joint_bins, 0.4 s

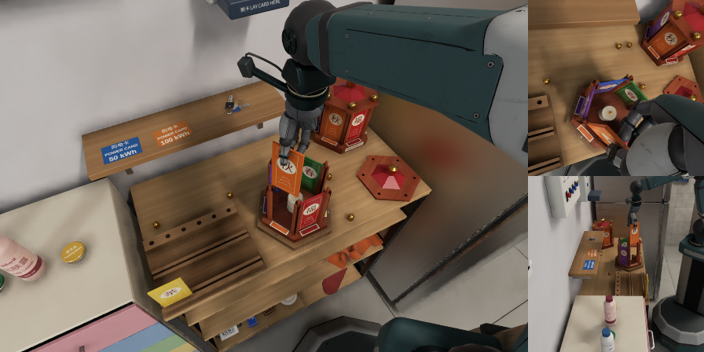R joints 49 6 102 72 58, 358 -293 302, 19 57 -80, -25 -76 -60, 0, tips 19 60 116, 23 69 98, 5 72 104. Torso joints 576. Base. Camera 317 54 730, 13 -58 -80, -98 -20 -1

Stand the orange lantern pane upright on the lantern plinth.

128 128 134 121 133 0 128 128 128 128 128 128 128 128 128 128 128 128 128
